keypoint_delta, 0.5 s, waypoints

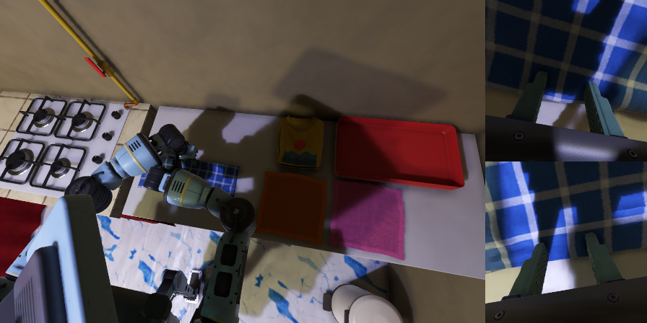R -353 879 225, 1 99 10, 99 0 -15, 44. L -328 880 339, -2 99 -10, -99 0 16, 44. Base. Camera 898, -10 93 35, 99 11 0

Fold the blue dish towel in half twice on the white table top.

R500504500500500500500500500 L500503500500501500500501500 B500500500
